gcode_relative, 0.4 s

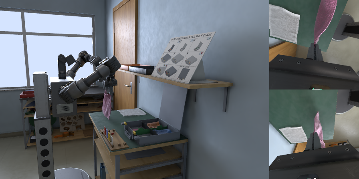R 443 -60 1052, 10 24 -97, -100 4 -9, 2. L 449 154 1055, 8 -12 -99, -100 1 -8, 3. Base. Camera -53 -1699 1381, 40 90 -17, 91 -40 1

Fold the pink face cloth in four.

T1 G91 G1 X-0.1 Y-0.4 Z2.4 A0.0 B0.0 C0.0 S4.4
T2 G91 G1 X-1.5 Y0.7 Z1.5 A0.4 B-0.3 C-0.5 S5.8
